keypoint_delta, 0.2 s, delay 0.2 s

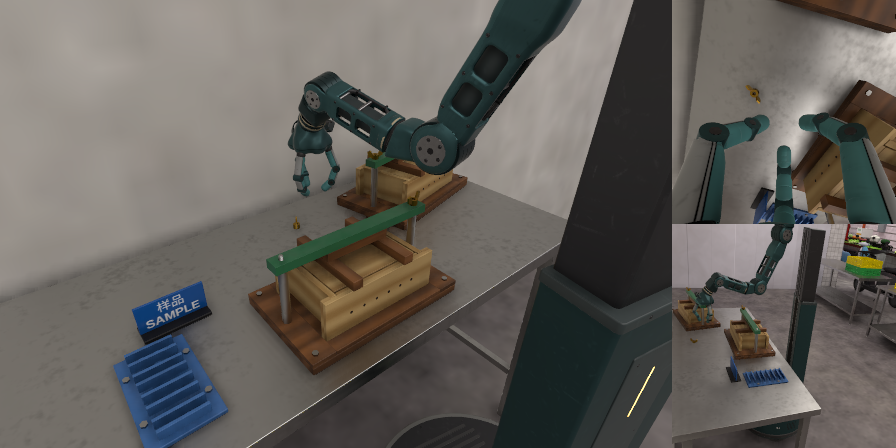R -64 429 913, 0 100 0, 53 0 -85, 41, tips 0 -29 153, 25 15 152, -25 14 152. Base. Camera 573, -1 51 86, 100 2 0

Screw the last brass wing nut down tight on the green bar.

R500499498498500504503500496t500500500i500500500m500500500 B576502530
